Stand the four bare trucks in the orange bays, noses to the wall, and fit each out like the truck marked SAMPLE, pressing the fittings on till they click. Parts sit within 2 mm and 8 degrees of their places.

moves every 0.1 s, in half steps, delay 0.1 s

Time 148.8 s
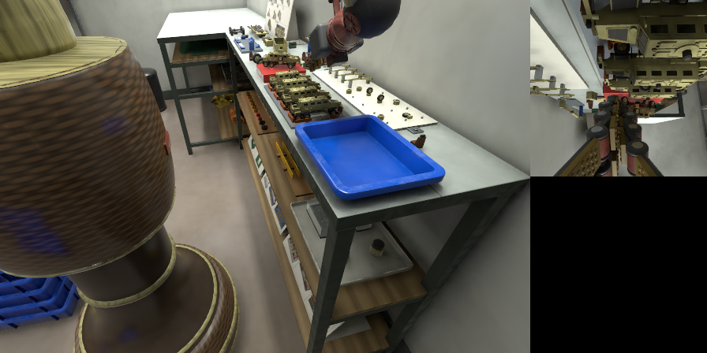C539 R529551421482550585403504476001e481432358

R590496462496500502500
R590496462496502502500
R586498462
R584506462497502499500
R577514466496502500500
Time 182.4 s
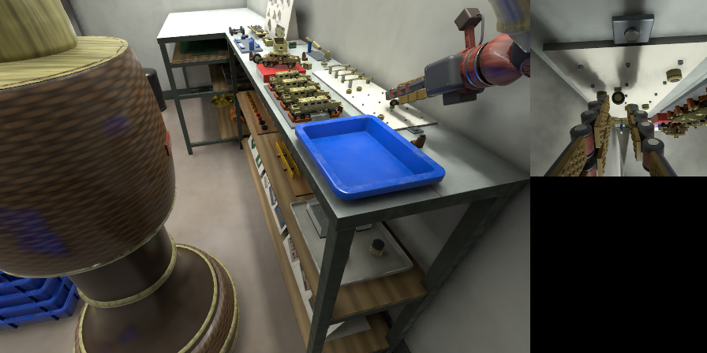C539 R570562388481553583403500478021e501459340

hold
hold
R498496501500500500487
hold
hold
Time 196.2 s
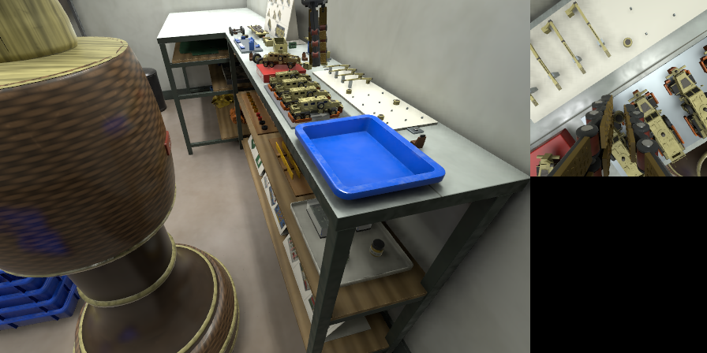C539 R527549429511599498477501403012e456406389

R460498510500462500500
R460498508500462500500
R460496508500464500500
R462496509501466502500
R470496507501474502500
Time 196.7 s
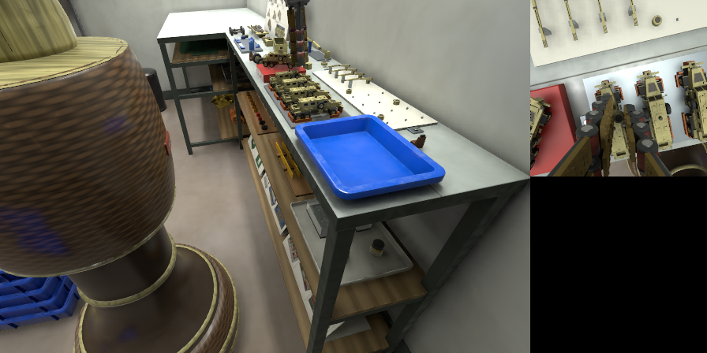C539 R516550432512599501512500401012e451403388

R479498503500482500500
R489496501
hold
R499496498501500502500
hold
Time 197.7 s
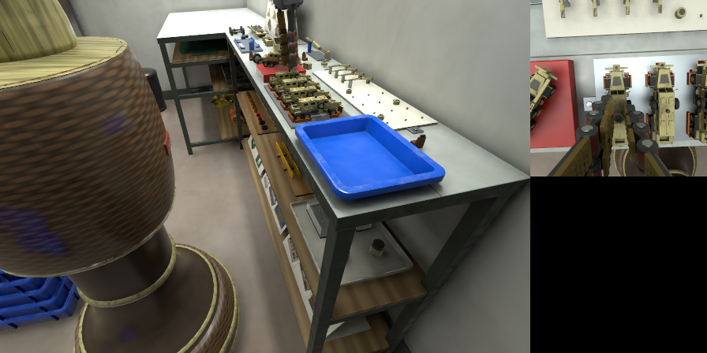C539 R513552433511599503523500403012e451404389

R498502496
R498500496
hold
hold
R497502499
R496508497
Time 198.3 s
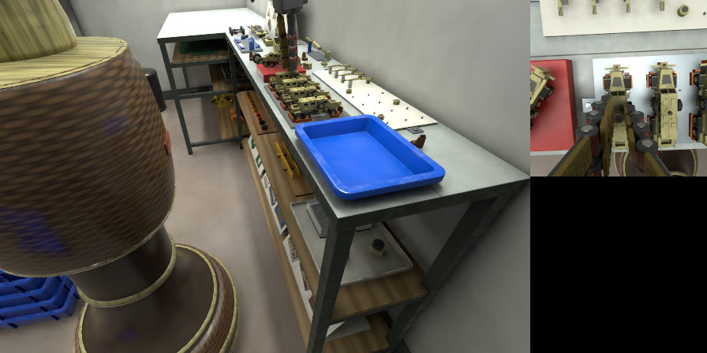C539 R513553433511599503523500403012e451405390

R496510497
R496514497
R496516497
hold
hold
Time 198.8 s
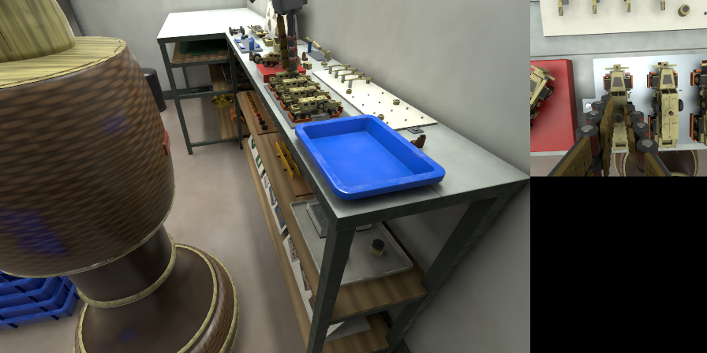C539 R513553433511599503523500403012e451405390

R496518495
R494522496
hold
hold
R494518496500500500500
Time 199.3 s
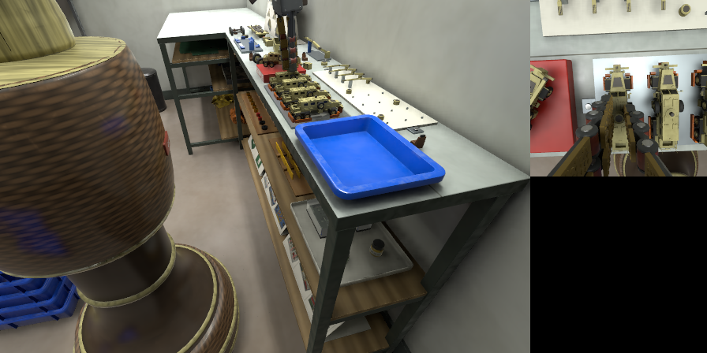C539 R513554433511599503523500403012e452405390

hold
R494516496
R496506497
R496498497500500500510
R498496496500500500506
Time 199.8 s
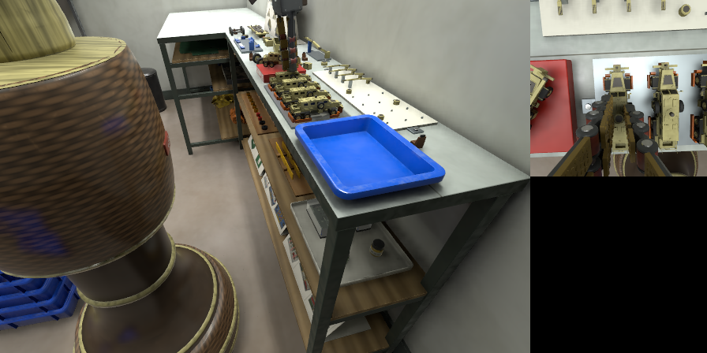C539 R513554433511599503523500403012e451405390

hold
hold
hold
hold
hold
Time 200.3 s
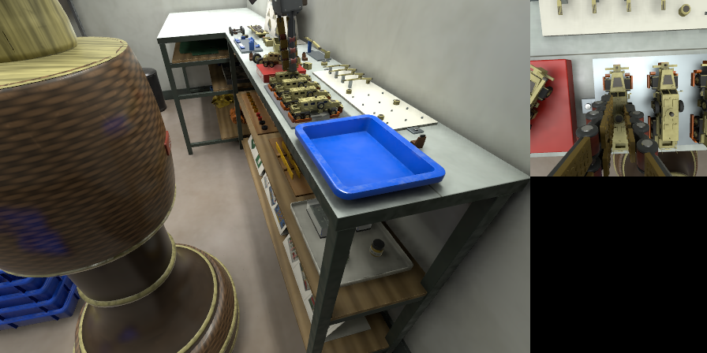C539 R513554433511599503523500403012e451405390

R497496499
hold
hold
hold
hold
R499484498
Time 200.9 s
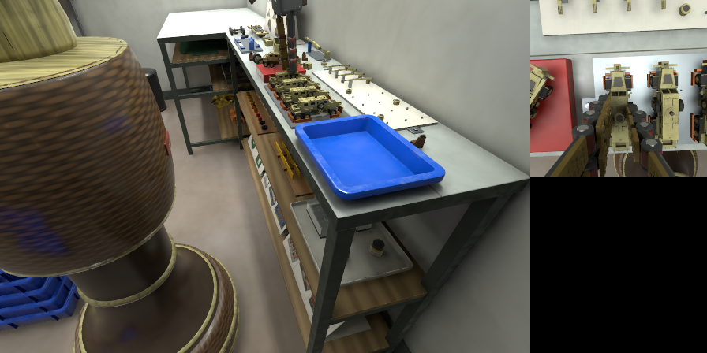C539 R513554433511599503523500403018e451405390

R503470496
R526468485
R553476472
R579488465
R592498461
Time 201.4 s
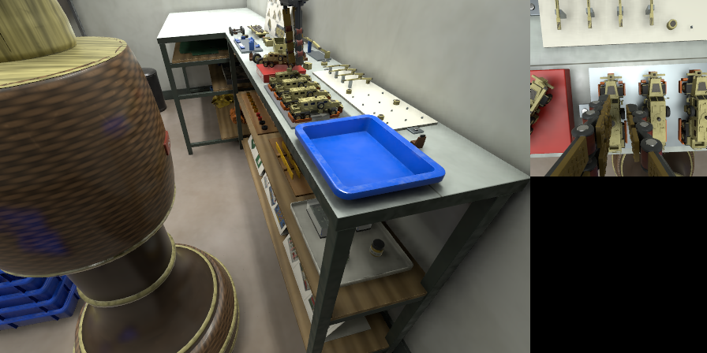C539 R521548430511599503523500403018e455404387

R596506459
R593510458
R587524459
R579536465
R549542477
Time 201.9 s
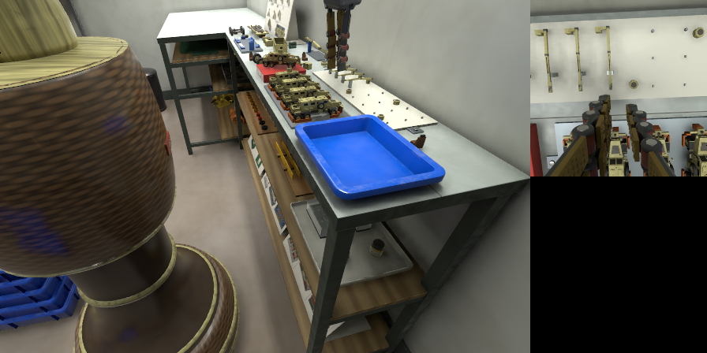C539 R547553419510599503523500403018e471414384

R522538490
R503522496
hold
hold
hold
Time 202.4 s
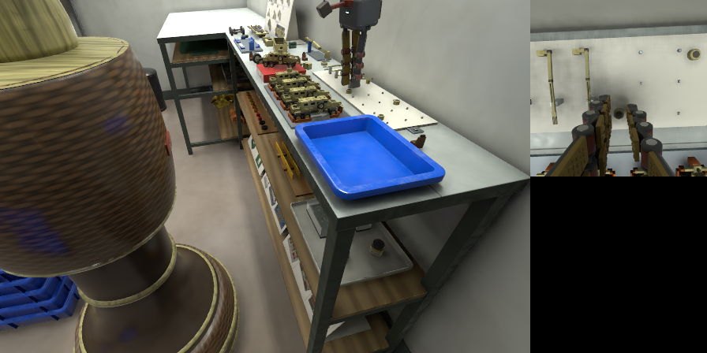C539 R552560417511599502523500403018e474418384

R497508499
R497516499
R499518498
R499512498
hold
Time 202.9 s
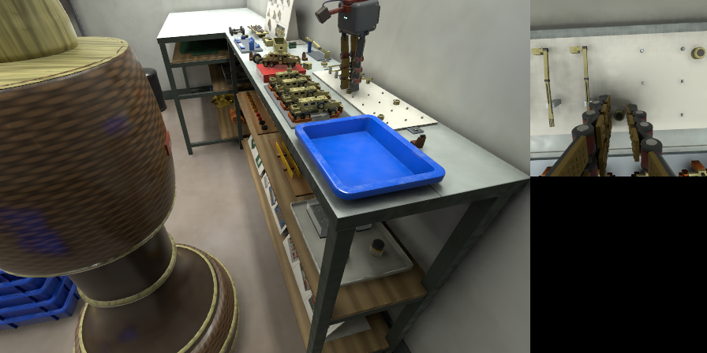C539 R552564417511599502523500403018e476421385

hold
R499496498
R499498498500500500488
hold
hold
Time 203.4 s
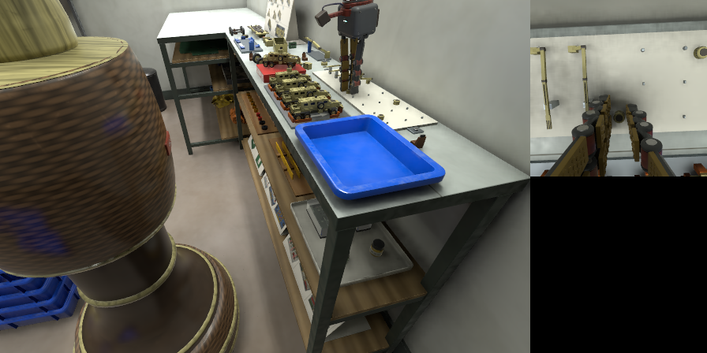C539 R552564417511599502523500403018e476421385

hold
hold
hold
hold
hold
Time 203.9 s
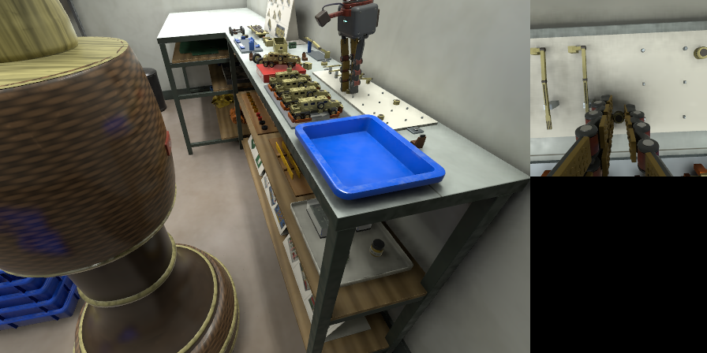C539 R552564417511599502523500403013e476421385

hold
hold
hold
hold
R498484496
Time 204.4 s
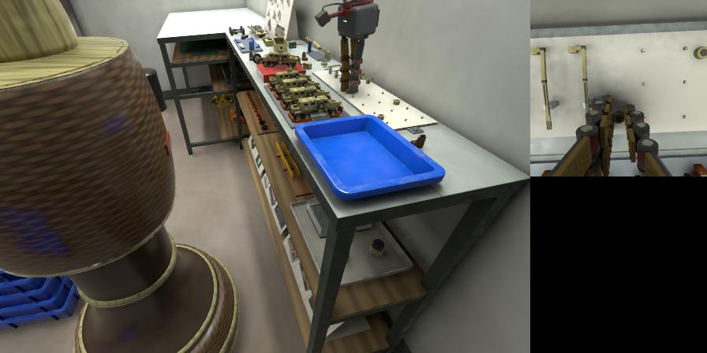C539 R552564417511599502523500403012e476421385

R495470498
R481454498
R463446497
R445448500
R428462499
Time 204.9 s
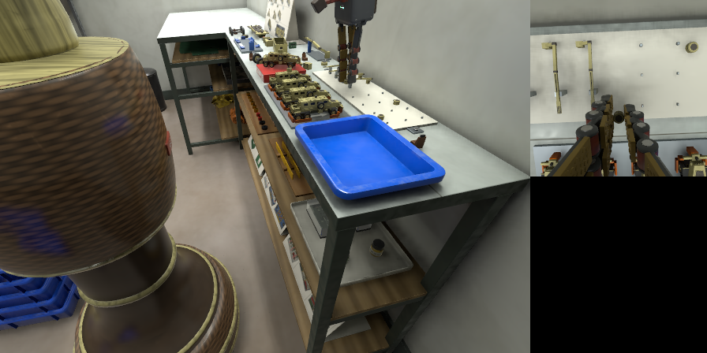C539 R547554417512599503523500403012e467411383

R421478497
R421486497501500502500
R420490498
R421492497
R437494497
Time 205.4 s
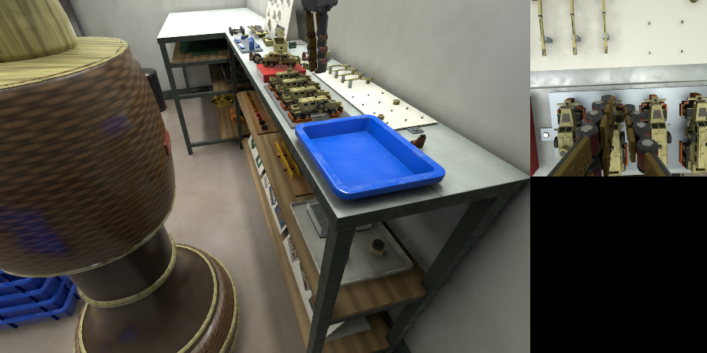C539 R525550417512599503523500403012e454402381

R454498495
R477498498
hold
hold
hold
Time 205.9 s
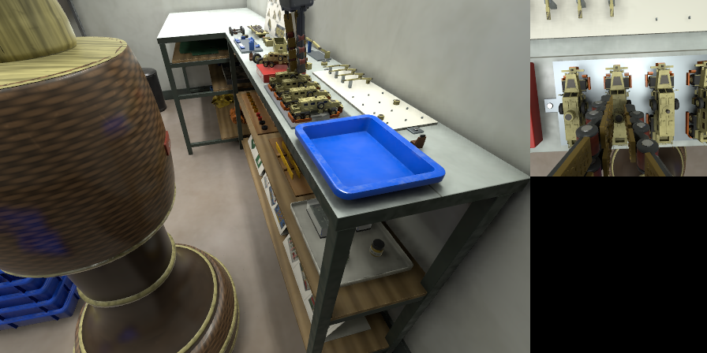C539 R517550417511599503523500403012e451401381

hold
R497502499
R497510499502500499500
R499512498
R498506496
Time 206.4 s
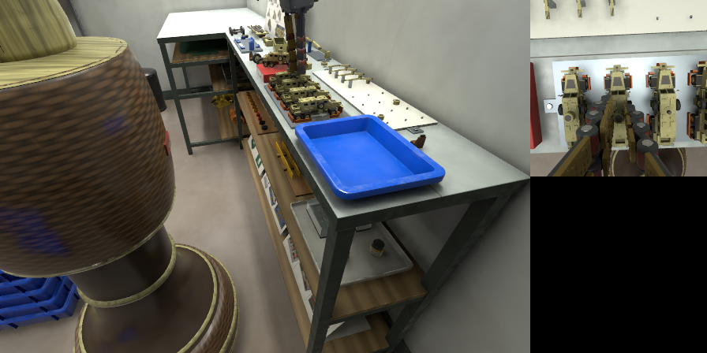C539 R517552417512599503523501403012e452402381

R498502496
R497500499
R499500498
hold
hold
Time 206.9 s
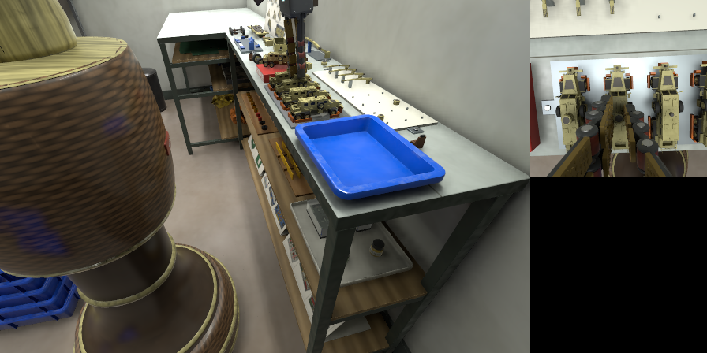C539 R517553417512599503523501403012e453402382

hold
R496502497
R496510497
R495514498
R495520498
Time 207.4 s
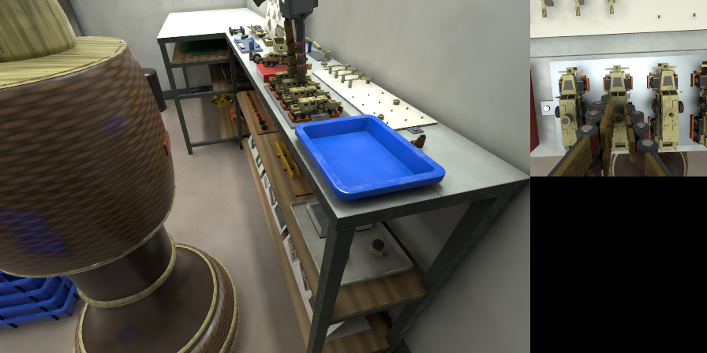C539 R517553417512599504523501403012e453402382

R494522496
hold
hold
R496508497
R496498497500498500510
R496496497500498500506
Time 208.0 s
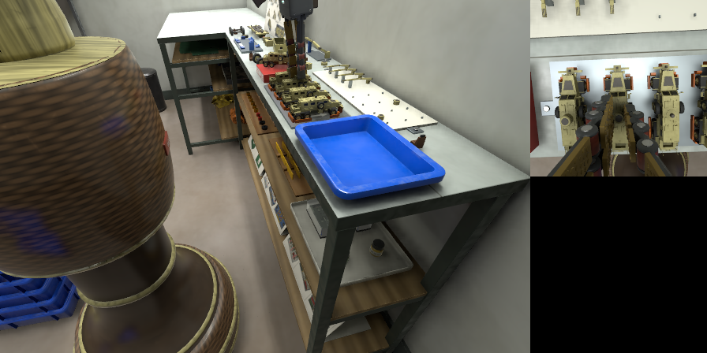C539 R517554417512599503523501403012e453403382

R498496496502500499500
hold
R496496497
hold
hold
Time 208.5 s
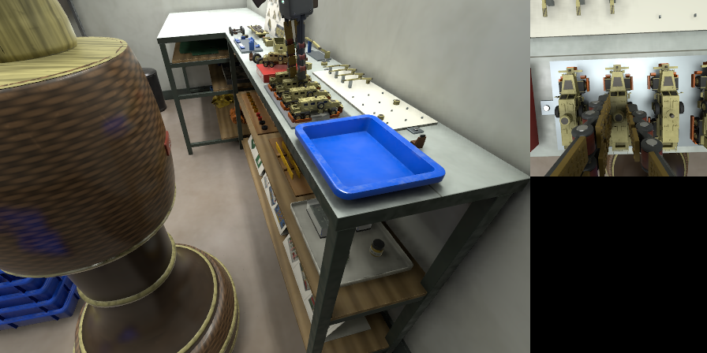C539 R517554417512599504524501403019e452402382

hold
R499484498
R505474496
R527474487
R554482479501500497500
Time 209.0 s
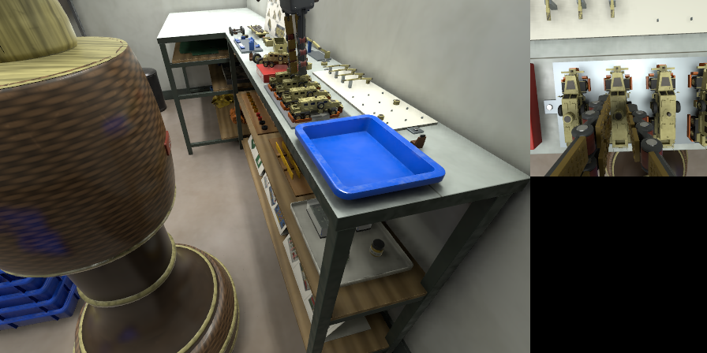C539 R518550417512599504524501403019e451401381

R578490472
R587496468499500498500
R590496466500500496500
R592496465
R592496465
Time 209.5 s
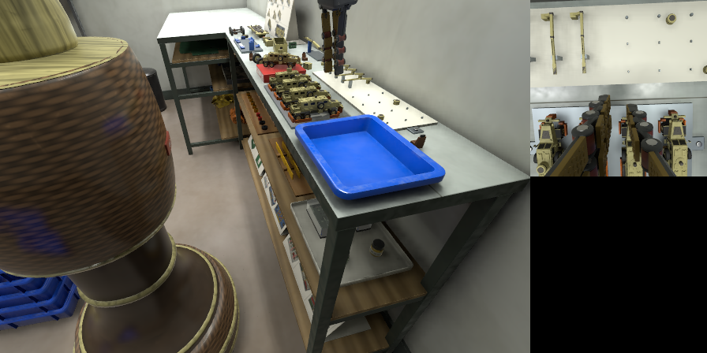C539 R543549408514599505524501403019e464406377

R592500465500500496500
R592506465
R589510464500500496500
R584522467500502496500
R573532472500502496500
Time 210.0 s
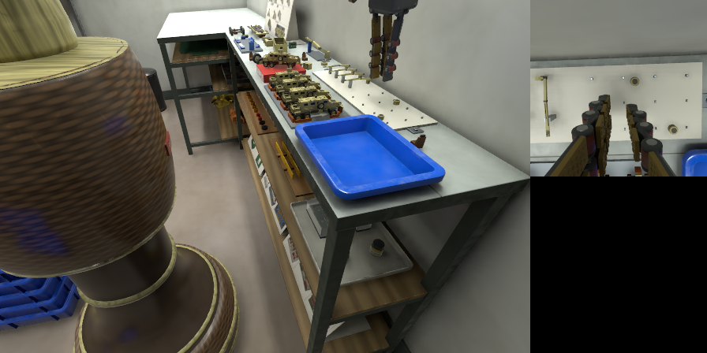C539 R568552399516599505523501403019e479417374

R547536482
R519532493
R501518497
hold
hold
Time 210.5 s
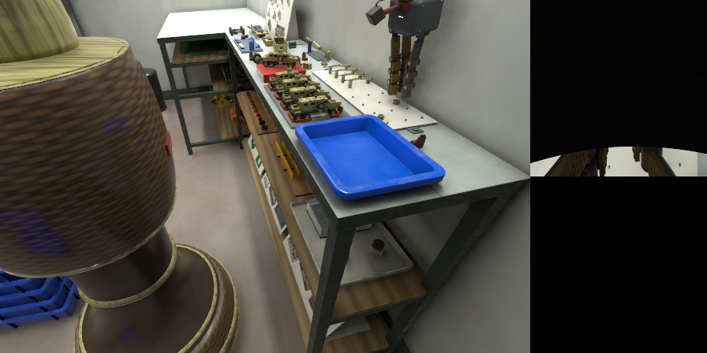C539 R575559397517598504523500403018e484424373

hold
hold
hold
R499506498
R499516498
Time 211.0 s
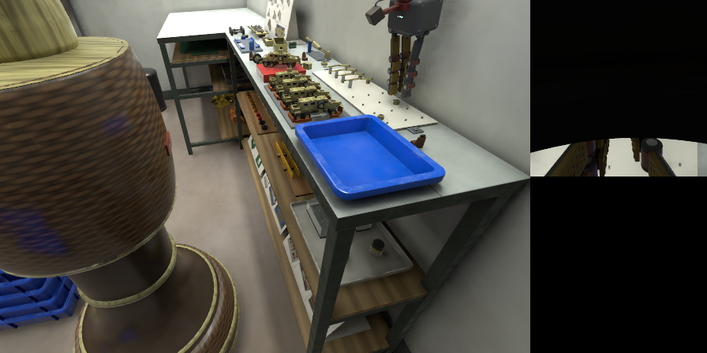C539 R575560397518598504523500403019e485424374

R496520497
R499514498499500498500
hold
hold
hold
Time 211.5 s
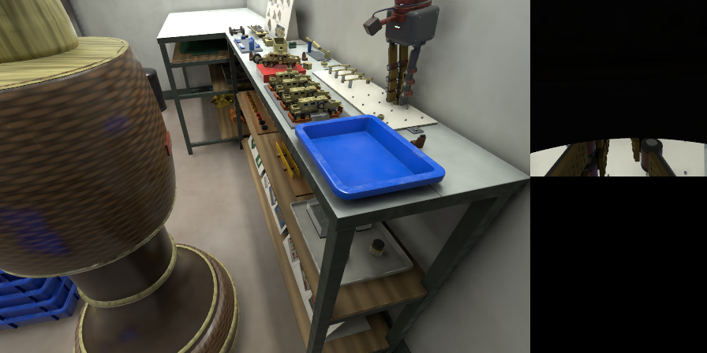C539 R575564397518598504523500403018e486426374

R496498497500500500488
hold
hold
R499496498
hold
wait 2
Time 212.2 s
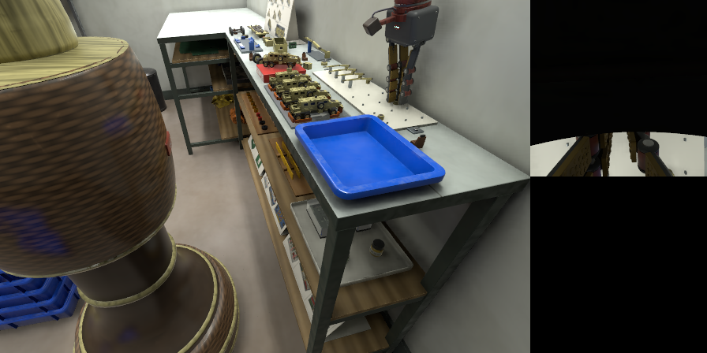C539 R575564397518598504523500403013e486426374

hold
hold
hold
hold
hold
R499484498
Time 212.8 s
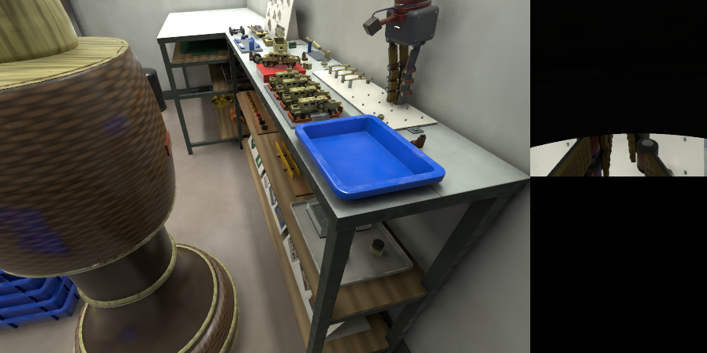C539 R575564397518598504523500403012e486426374

R495470498
R480454500
R461446501
R441452501
R426464502
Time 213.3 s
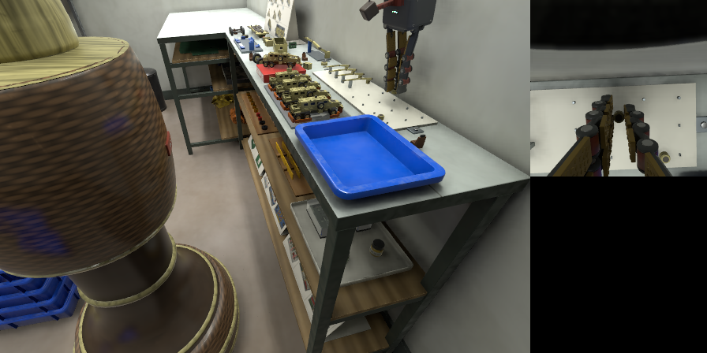C539 R569554397519598504523500403012e478416373

R419478503
R420484505
R418490504501500502500
R418490504
R417494502
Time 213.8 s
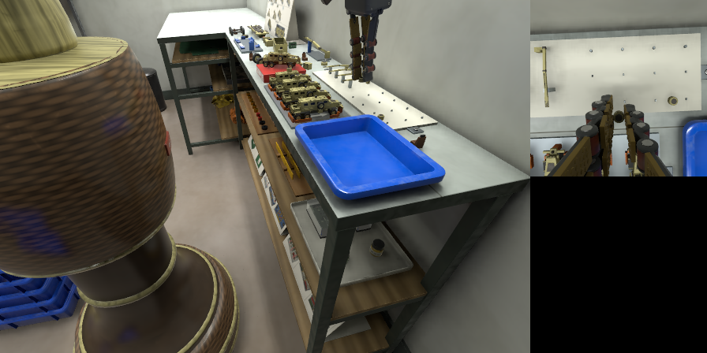C539 R548550399519598504523500403012e464405373

R415496503
R413496504
R414496505
R430498502
R452498501
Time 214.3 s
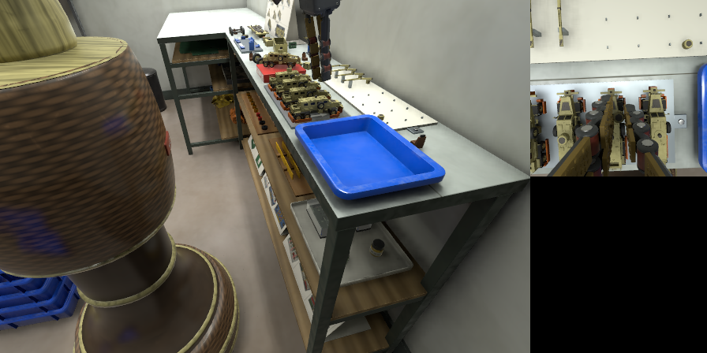C539 R525549400519598504523500403012e451398373

R476498500
R493498499502500499500
hold
hold
R498502496
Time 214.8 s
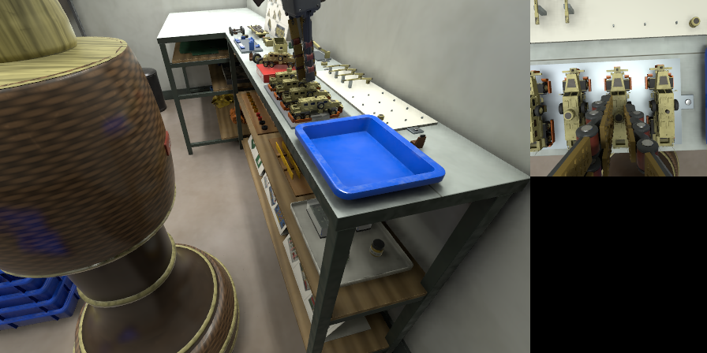C539 R520550401519598505523500403012e450398372

R499508498
R499510498
R499506498
R498502496
R498500496
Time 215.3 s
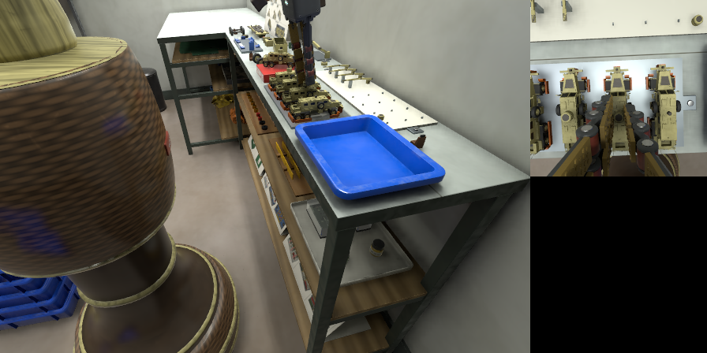C539 R520552401519598505523500403012e451399373

hold
R499500498
hold
hold
R496502497
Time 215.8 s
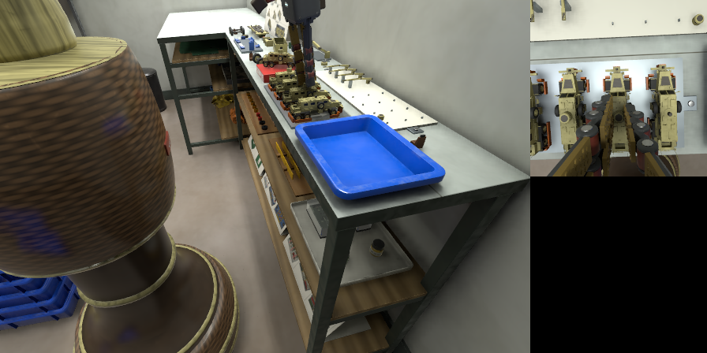C539 R520553401519598505523500403012e451399373

R495510498501498497500
R495514498
R494520496500500500500
R494520496
hold
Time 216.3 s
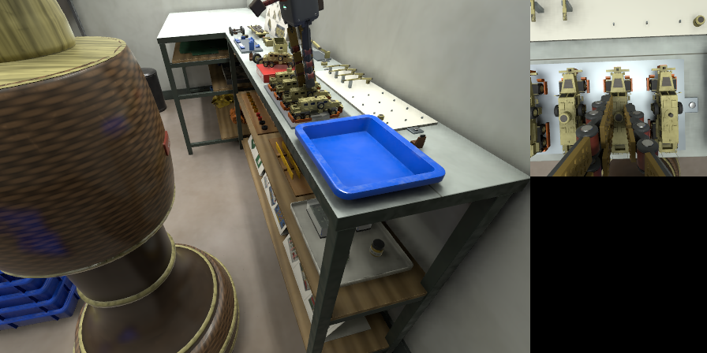C539 R520553401521598506524500403012e452400373

hold
R496508497
R498498496500500500510
R498496496499500498506
hold
hold
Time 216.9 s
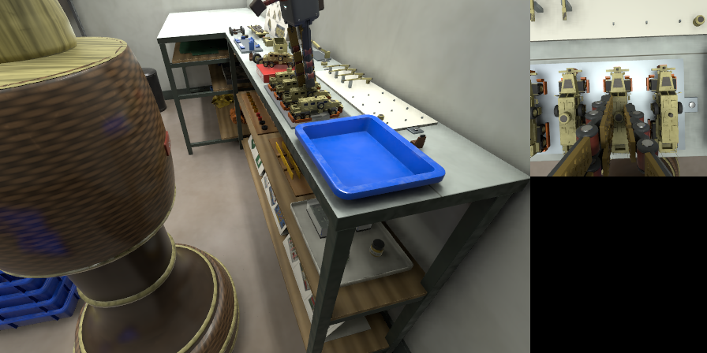C539 R520553401521598505524500403012e451400373

hold
hold
hold
hold
R499484498
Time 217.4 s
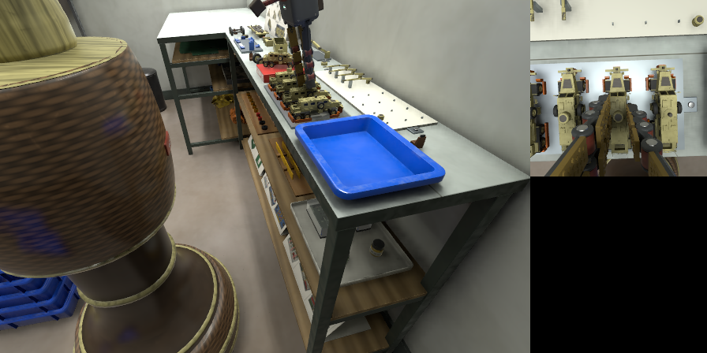C539 R520553400521598505524500403019e451400373

R502474495
R518470487
R537476476500500504500
R558484464
R572494457498500505500
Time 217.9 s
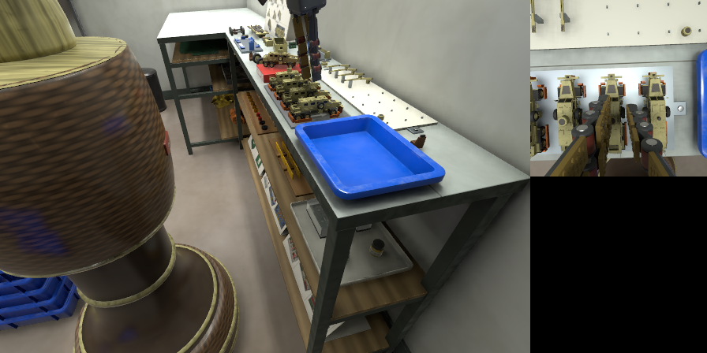C539 R524548398520598505524500403019e451398371

R577500452498500505500
R581502451498500505500
R580508449498500505500
R577514452498502505500
R571526458
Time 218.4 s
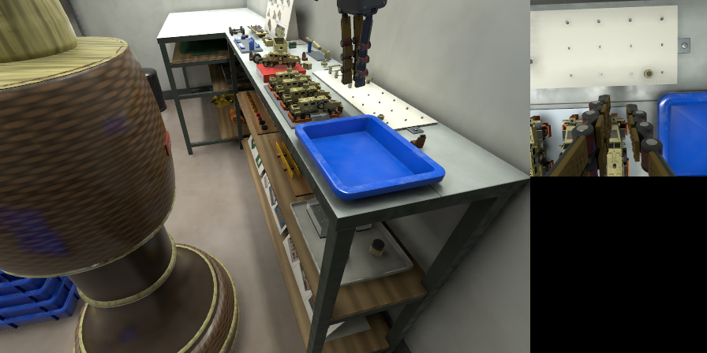C539 R546549386514599504524500403019e466404367

R560538463499500503500
R535540475
R513532490
R501516497
hold
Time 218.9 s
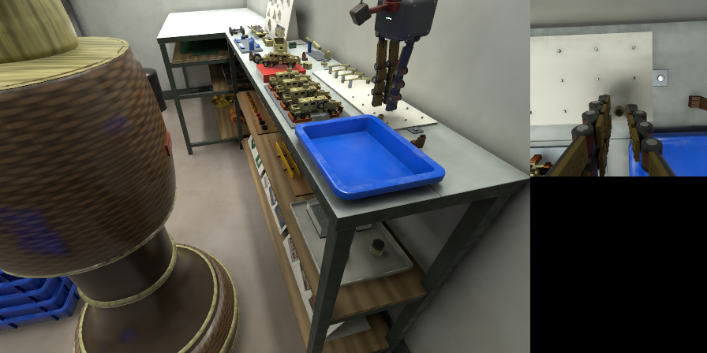C539 R560559378510599503524501403019e479415364

hold
hold
hold
hold
R498498501
hold
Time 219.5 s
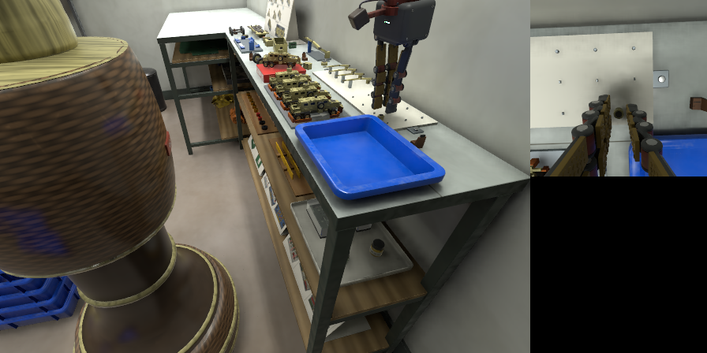C539 R560560378511599503524500403019e479416364

hold
hold
R498506496
R498516496
R496518497
R497512499
